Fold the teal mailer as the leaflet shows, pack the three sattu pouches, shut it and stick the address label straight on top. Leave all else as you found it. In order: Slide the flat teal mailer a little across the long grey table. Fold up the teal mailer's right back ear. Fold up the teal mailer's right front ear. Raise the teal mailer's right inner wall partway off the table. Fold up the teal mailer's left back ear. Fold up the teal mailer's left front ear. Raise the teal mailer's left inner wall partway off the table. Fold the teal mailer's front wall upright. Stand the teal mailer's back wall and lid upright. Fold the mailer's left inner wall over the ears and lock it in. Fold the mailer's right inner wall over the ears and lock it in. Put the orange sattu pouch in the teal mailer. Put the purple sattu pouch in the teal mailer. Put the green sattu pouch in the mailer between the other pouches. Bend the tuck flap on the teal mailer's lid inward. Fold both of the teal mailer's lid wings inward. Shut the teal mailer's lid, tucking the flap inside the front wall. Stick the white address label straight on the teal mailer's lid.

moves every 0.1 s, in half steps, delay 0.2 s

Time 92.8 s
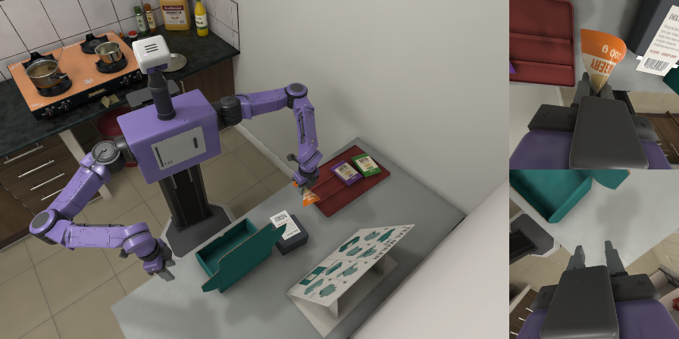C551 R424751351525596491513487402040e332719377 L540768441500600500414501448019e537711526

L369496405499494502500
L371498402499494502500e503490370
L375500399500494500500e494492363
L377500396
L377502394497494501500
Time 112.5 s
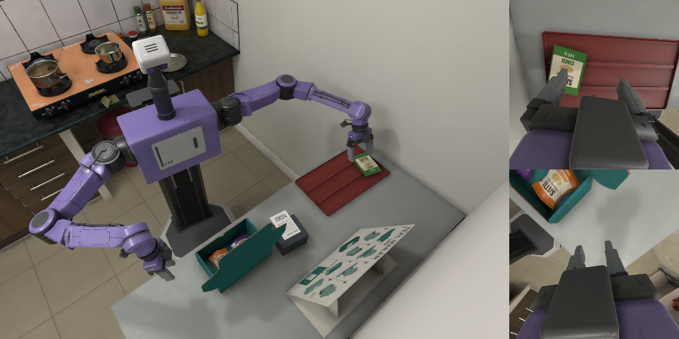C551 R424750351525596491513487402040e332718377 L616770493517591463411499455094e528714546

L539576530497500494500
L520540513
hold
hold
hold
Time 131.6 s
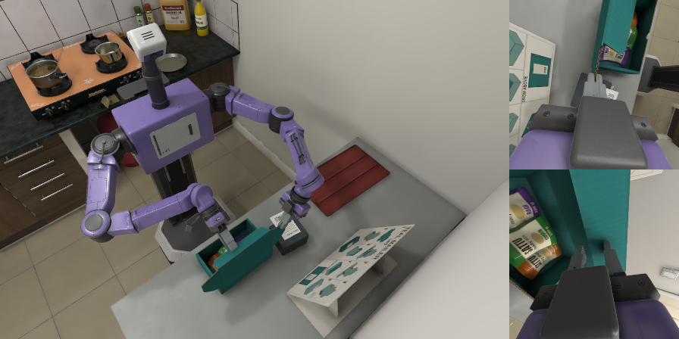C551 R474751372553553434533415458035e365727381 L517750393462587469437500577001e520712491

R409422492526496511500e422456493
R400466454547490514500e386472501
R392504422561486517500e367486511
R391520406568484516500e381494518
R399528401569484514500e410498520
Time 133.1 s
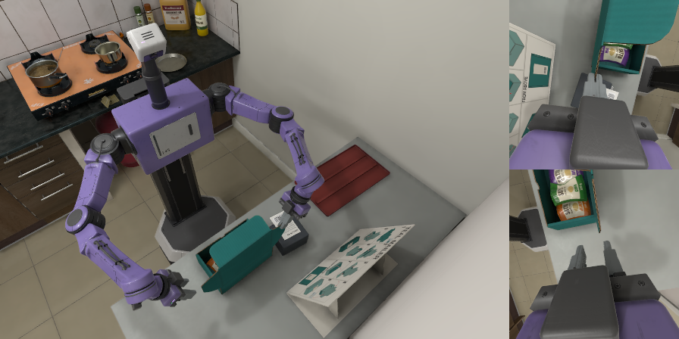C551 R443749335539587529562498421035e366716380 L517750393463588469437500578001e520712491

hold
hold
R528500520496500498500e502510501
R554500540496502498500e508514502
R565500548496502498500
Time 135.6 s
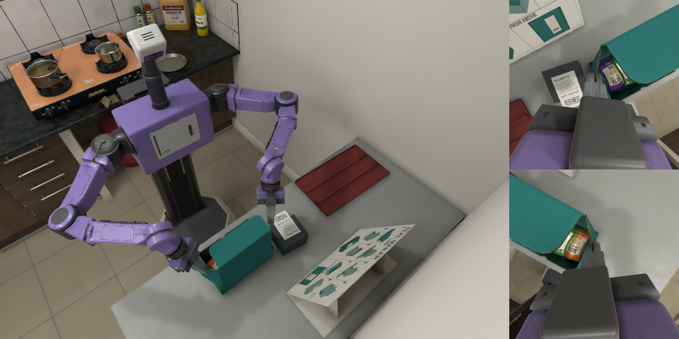C551 R452750354547586482466499406001e345717380 L506750397507586450401500488001e525703504

R508504532496560491500e522492496 L470506497491442495500e480474457
R504508531491550486500e514498499 L470508502486448492500
R499512531488542484500e507504499 L470510505483456489500
R493518530482530479500 L473516513478468486500
R486522531476520476500 L474522520472480480500
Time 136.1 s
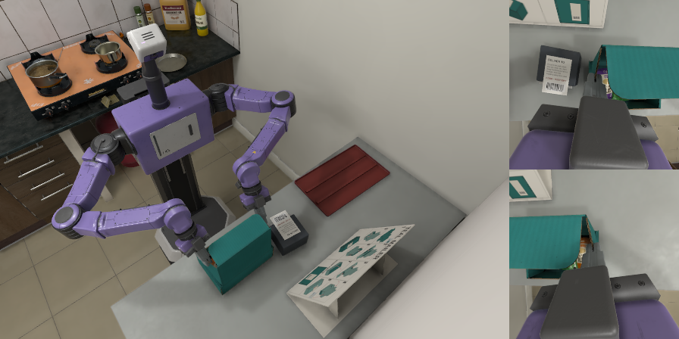C551 R454751360538582458427499431001e350716380 L500751396532582453417500445001e521697496

R480528530471510473500 L475528525469492477500
R478532529469504472500 L476532528468498474500
R476536528468500471500 L476534528468500471500e502528492
R480536525469498472500 L478536524469500472500
R485526519478498482500 L484524517478498482500
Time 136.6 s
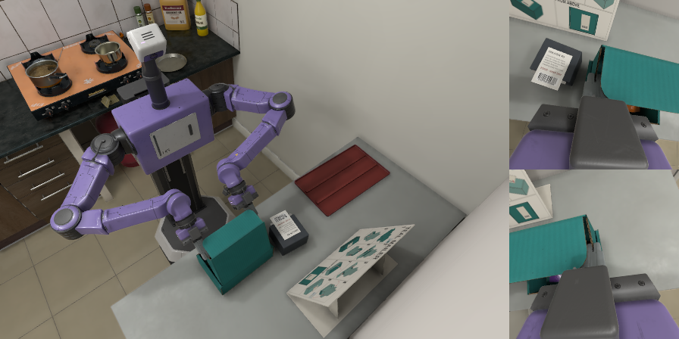C551 R451756366546563438419501441001e343721381 L494756401549564440424498435001e520699494

R493514510490500490500
hold
hold
hold
R498500504500498500523 L500500500
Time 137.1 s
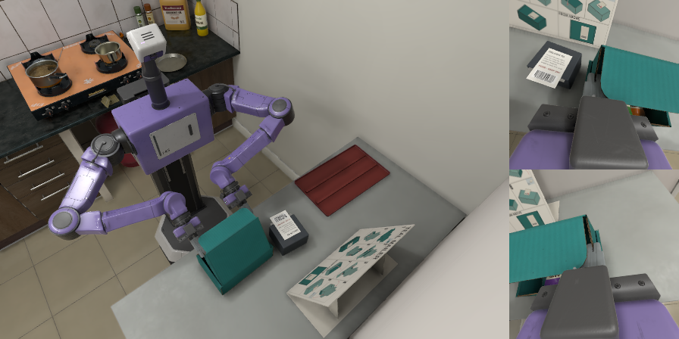C551 R449760369553549431420502440001e340724382 L492760404555550433424498435001e520703492

R494498508
R483486523
R470474527501498503500 L499500502500500500500
R453470491506482514500e429468519
R443474445512462529500e394450534
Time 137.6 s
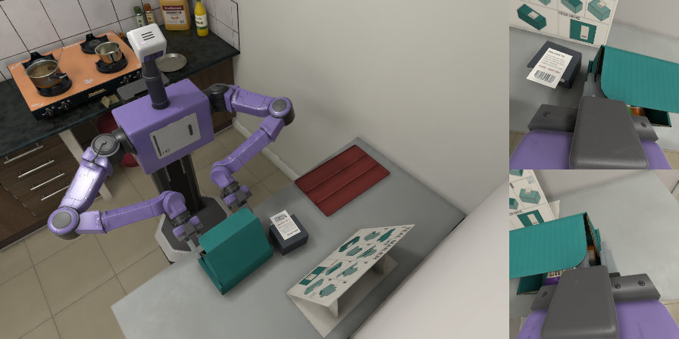C551 R448760371553550431420502440024e339724383 L492760404555550433424498435001e520703492

R453466423516448538500
R473452436516442538500
R497442460516442538500
R509440475516442538539
R518442487517442541500
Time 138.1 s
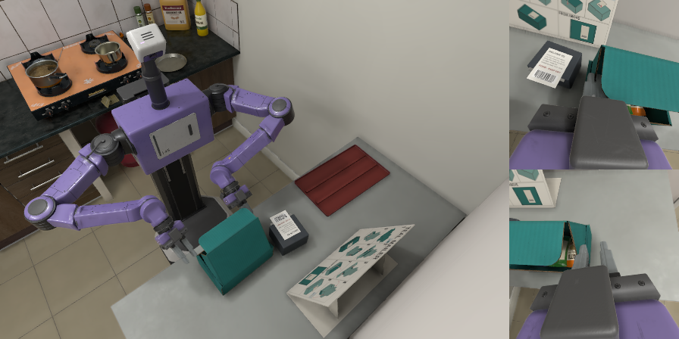C551 R438753363557565450439494421024e323715388 L492760404555550433424498435001e520703493

R522446496517442541500e571476470 L500500500500500500500
R531452510519440542500
R539458521520440540500
R546464529517440541500
R550468534515442540500
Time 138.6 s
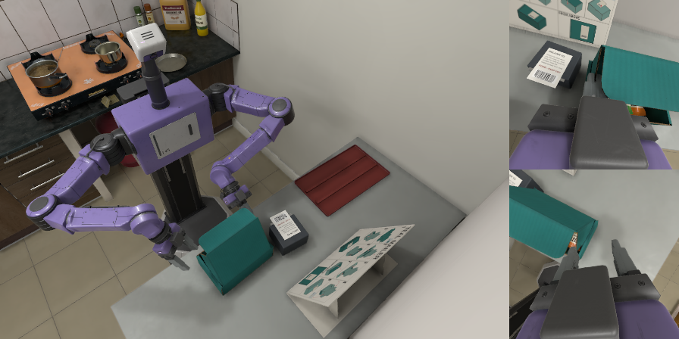C551 R442740360547587487485494401063e338707382 L492760404555550433424498435001e520702492

R554476538515442540500
R557486542517444541500
R560506545517444541500e654476521
R562524549517444541500e660492535
R565540553515442540500
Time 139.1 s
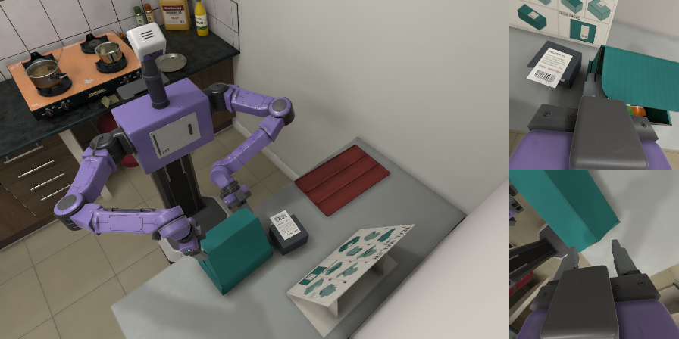C551 R454735367518597515528509405063e368698381 L492760404555550433424498435001e520702492

R563550552514444537500
R547562548512456529500
R525568538508472520500
R506552523
hold
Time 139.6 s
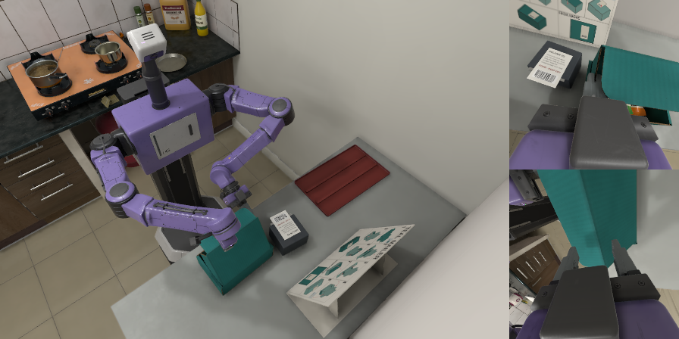C551 R466743377485595526556530423063e396700391 L492760404555550433424498435001e520702492

R499506502
hold
hold
R500502500498498499500
R499502502495496497500 L500500500500500500523
hold
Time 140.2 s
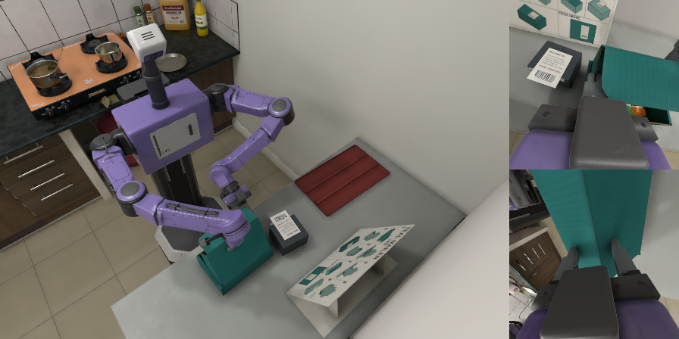C551 R467749380479594526559533427063e399703392 L492760404555550433424498435001e520702492

L495496504
L482484520
L477474535502502496500
L497476544513514484500
R499502502499500497500 L529486543525526470500
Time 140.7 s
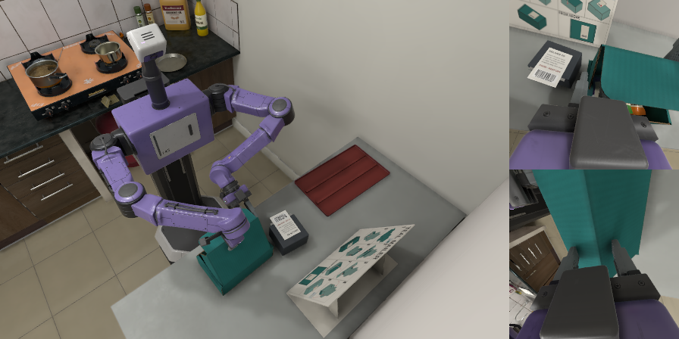C551 R467749380480595524561531427063e398703391 L490759406555550433424498435024e520701493

R495510504488500489500e463510476 L556496539534536462500
R494518508475500480496e435518461 L562500540537538456522
R490528510461500468500e411524450 L557506542537538456500
R489530512454500459495e405528454 L549512544538538454500
R487534511449500455500e399530460 L540524548540538455500
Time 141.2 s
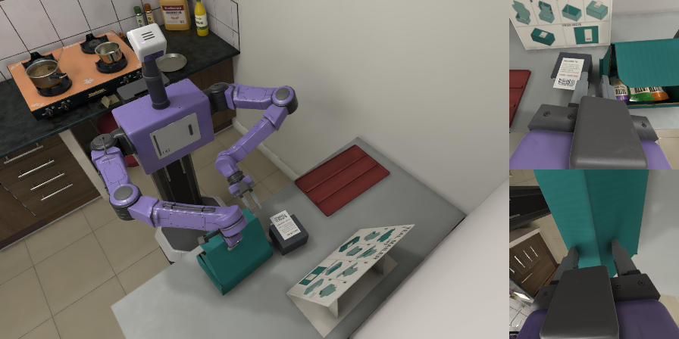C551 R466751381487598515562520424060e389705386 L498757415553550432415529456042e524695507

R489534512448500454496e408536469 L531532553540540455500
R490538510446500453500 L523540555539540457500
R492540511447498456490 L517542557537540456500
R492540511450498458493e439538490 L516546554537538456500
R491538513456498463500e455538494 L517544545538538454500e501496528
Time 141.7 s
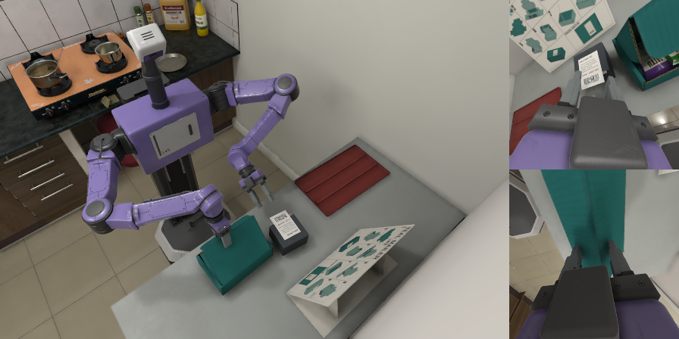C551 R464758383520595476560468427042e370712380 L505763425549553431423564494046e526693520

R494528508472500476500 L522544527540538455500
R496516503486500488500 L524542506540538455500
R500506500 L528540481539538457500
L530536466535536460500
L521524468525526470500
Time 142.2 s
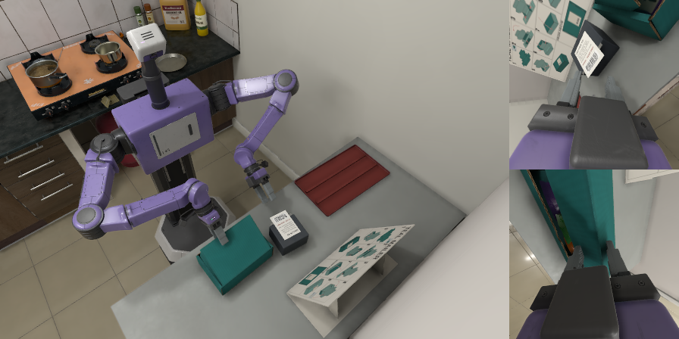C551 R463764385538580454551440438044e364717379 L510772432548555432453582533046e525691521

hold
hold
hold
R497514501492500494500
R494528506482502486500
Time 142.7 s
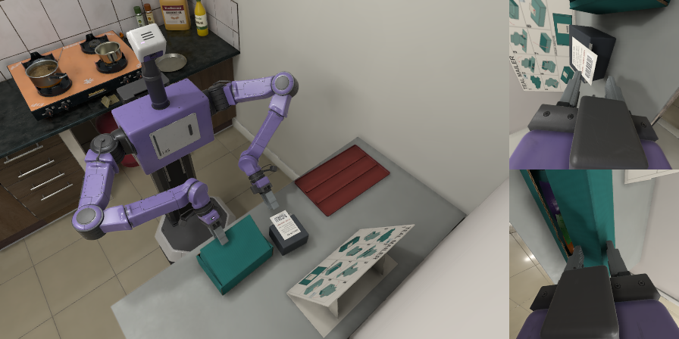C551 R463764386539580454551440438044e364717379 L513776428547557433473582550046e524688514

R490540510480502482500
R490542510
R486536513510500510500e499514502
R483532518533500531514e513496500
R482528520545500540500e516488500
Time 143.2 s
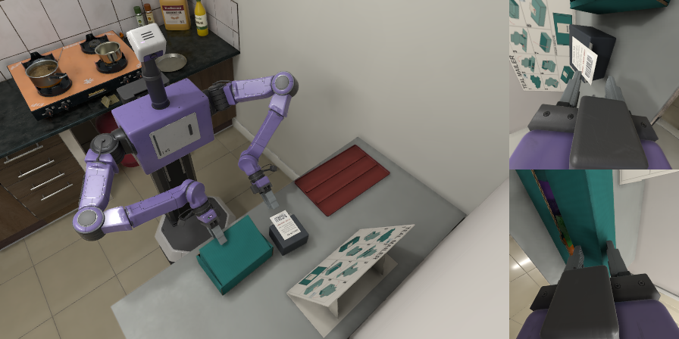C551 R461770387545571446545430444044e362721380 L513776428547557433473582550046e524688514

R482528520542500536509e518492500
R486534518535500528500
R488540514525500520500
R493544510516500513500
R495542504
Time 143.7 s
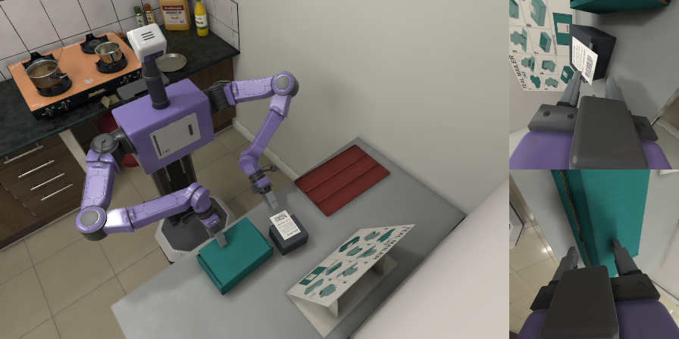C551 R458776391526592469558460429066e365720380 L513776428547557433472582550046e524688514

R496530503
R497508501502500501500
R491464495512500504500
R485424485520500509460e480468494
R487406457527498510500
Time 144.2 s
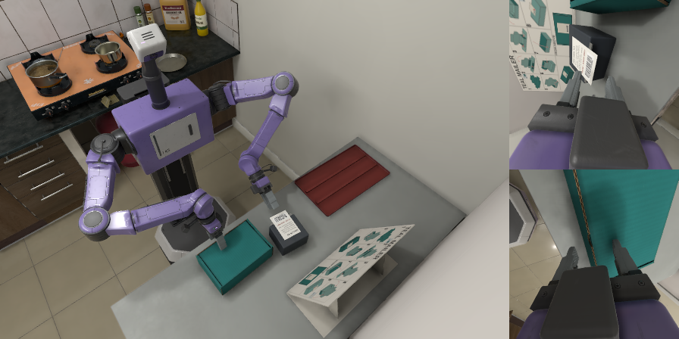C551 R457782392522594474560465428066e366721380 L513776428547557433472582550046e524688514

R488424433528498511500
R493452399528498511500
R496474380529498509500e504498500
R497484369529498509500e524504502
R498490376529498509500e541504504
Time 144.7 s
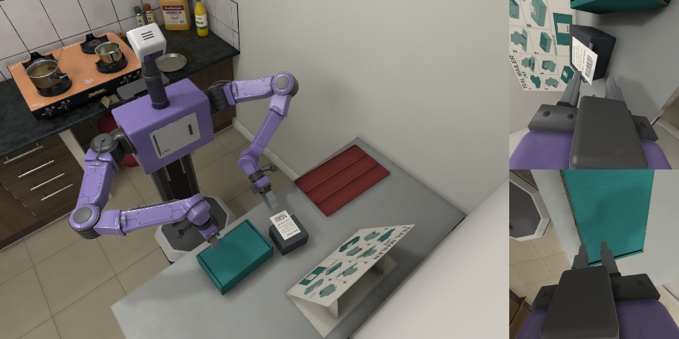C551 R454767380515599493562485423026e362715379 L513776428547557433472582550046e524688514

R498492415
R500496457
R500498491500500500500
hold
hold
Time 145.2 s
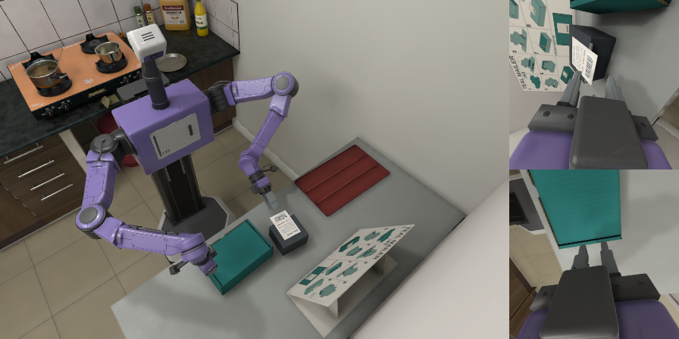C551 R454765360511599510564500423026e367715380 L513776428547557433472582550046e524688514

L510508485
L520514470
L530514452500498500500
L530508448500498500474
L522500462
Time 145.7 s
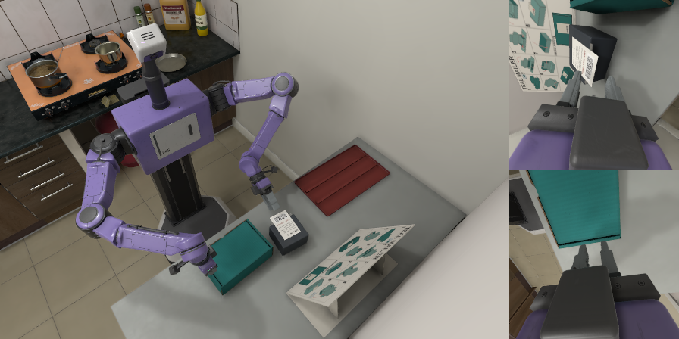C551 R454765360511599509564500423026e367715380 L514777426547557433472582550046e524688513

L510496481500500500460
hold
L498504504
L498502504
hold
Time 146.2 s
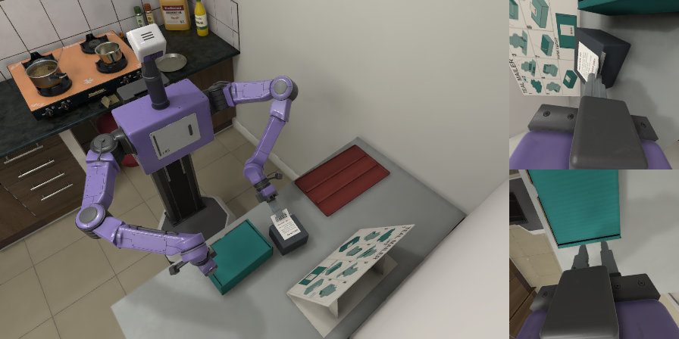C551 R454765360511599509563500423026e367715380 L519777418548556433473583549000e522688508

hold
L494474511
L490440519
L483396527
L476376528
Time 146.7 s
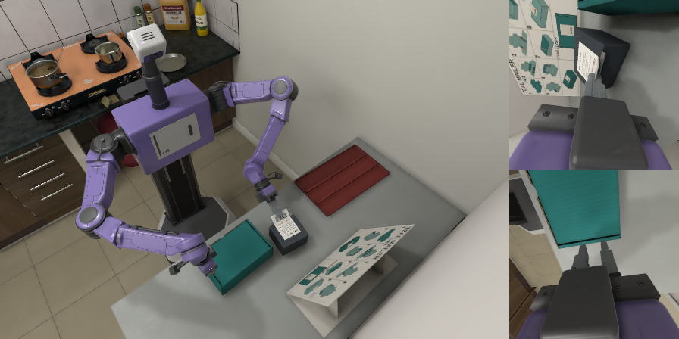C551 R454765360511599509563500423026e367715380 L518776419548557433472582550000e522686510

L455388503500498500500
L435416470502494501500
L413454429502490501500
L399478401500488500500
L388494386500488500500e421486342
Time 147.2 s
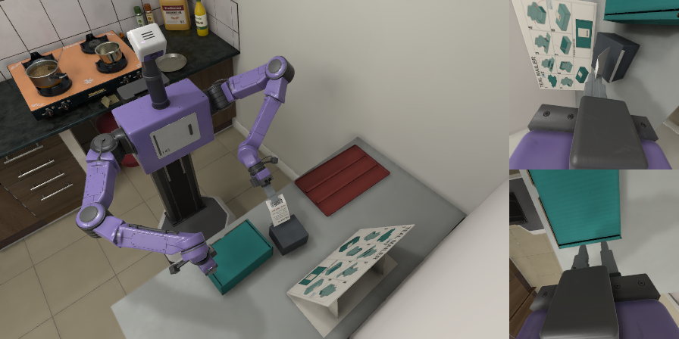C551 R454765361511599509564500423026e368715380 L512755422548557433471582549000e517673517

L382498385500488500500e411502348
L383502388500490500500e406516362
L381510391500490500500e398528373
L384524395500490500500e395544383
L389534402500490500500e397558395
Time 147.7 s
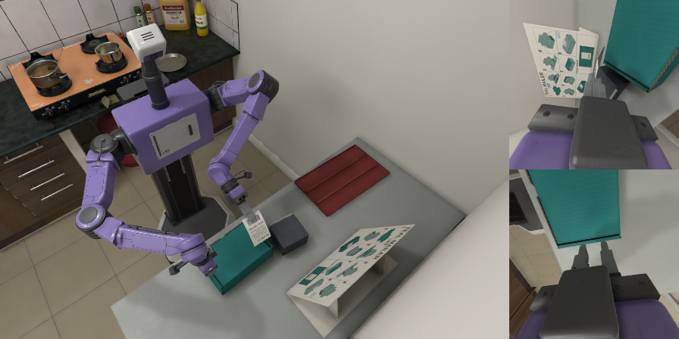C551 R454765360511599509563500423026e368715380 L486752396555557439467582547000e494671480

L422528434497492501500
L462514466497496501500
hold
hold
hold
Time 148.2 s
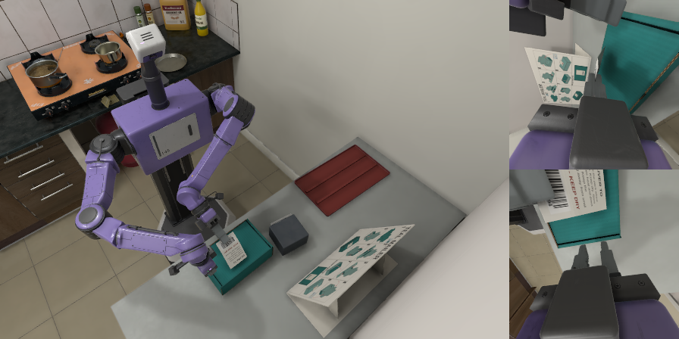C551 R453765360511599509563500423026e367715380 L467757381559557443463582544000e480678466

hold
hold
L501500498
hold
hold
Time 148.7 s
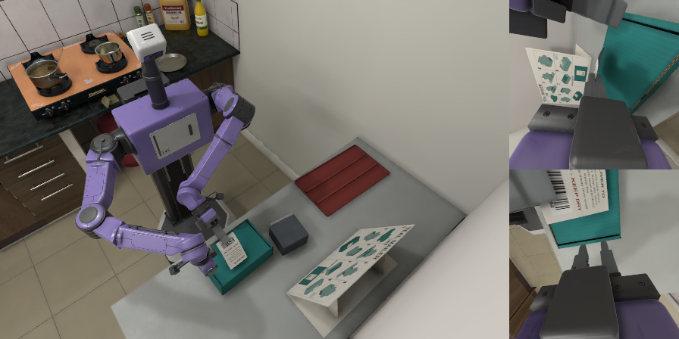C551 R454765360511599509563500423026e367715380 L468757381558557442463582544000e480679466

hold
hold
L501514503
R505500503499500502500 L502526505
R527506517497500505500 L495540513
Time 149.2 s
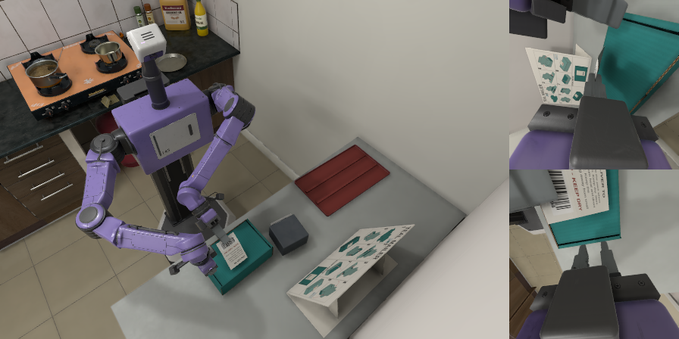C551 R454765360511599509563500423026e367715380 L468758381558557442463582544000e480679466

R556512532494500508500 L488542518
R578518546492500511500e584500520 L483546523e490518488
R584520551489500512500e594502527 L483548523e490522485
R582522550489500512500e595504535 L486548518e492526485
R572526548490500510500e585502536 L489546512e501534485
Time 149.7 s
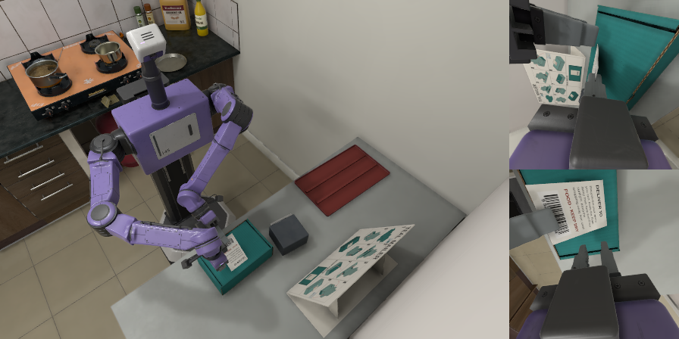C551 R465768366505600505563501423026e380715383 L466767384558557442464582544000e478682463

R546540536e556512527 L493538505e510536490
R520554526496500503500e525522513 L496530503500500500514e515534492
R503556515e503526504 L500514500e513520498
R497544505e497524501 L500502500
R497526501e496516500 L500494500
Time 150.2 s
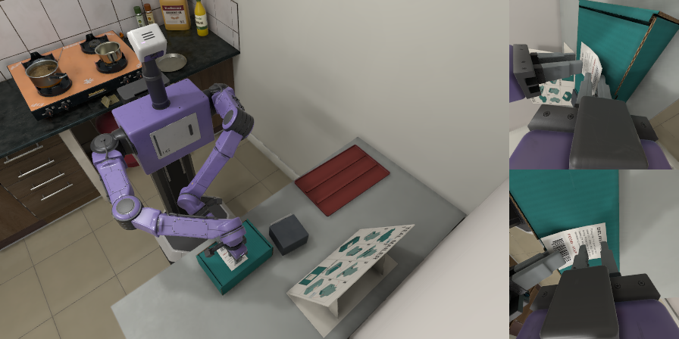C551 R475777374500600500563501423026e392718388 L464775386558557442463582544014e479689461

Re498506499
hold
hold
hold
hold
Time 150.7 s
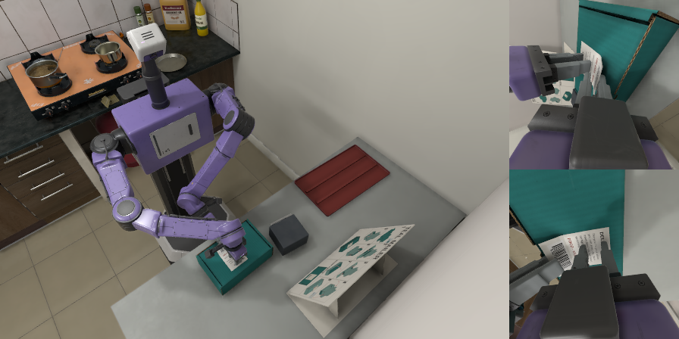C551 R474779374501600500563499423026e392719388 L464774386558557442464582544014e480689461

hold
L494494506
L486484518
L480470542503502504500
L488460566505502507500
L527454582511504517500e576440565
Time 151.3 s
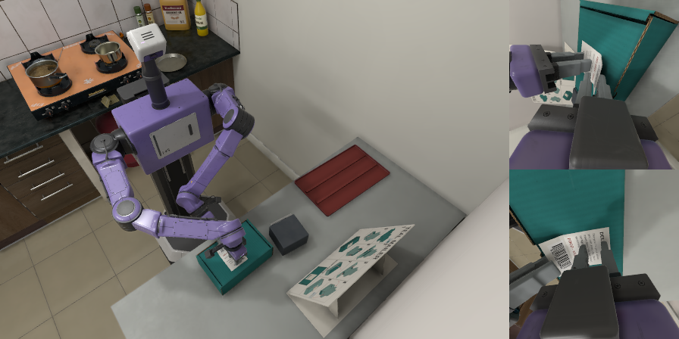C551 R474779374501600500563499423026e392719388 L462772389558557442463582544014e479686462

R499506502 L570456590515506526540e623446604
R495492504 L607458589521508534540e657464640
R489478512 L623460584521508536540e652480665
R468474539 L627458577521508536517e635500681
R447480560 L620458568520508535500e606516675
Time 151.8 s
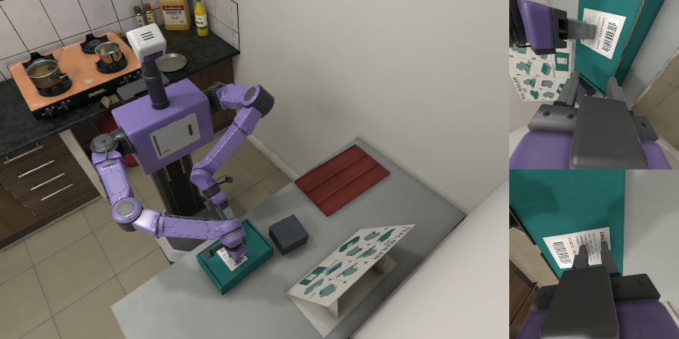C551 R474778374500600500563500423026e391719387 L474763405546571446454571554063e497677477

R450502555 L584470547514506525500
R472516531 L544484524
R492528507
R499528497
R499518497
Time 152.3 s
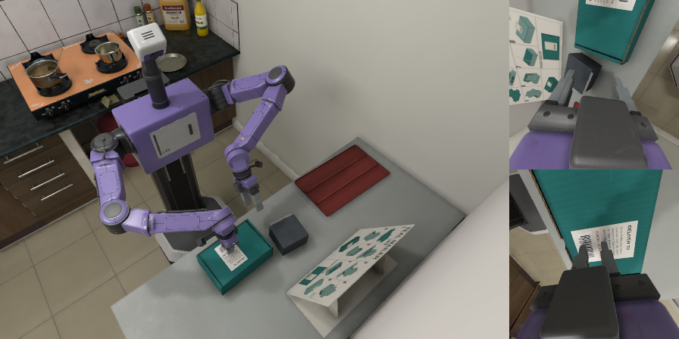C551 R467778383500600500563500423026e383717384 L493756416528584453444554563070e518678508

R499508502
hold
hold
hold
R490462493506500497540e481490492
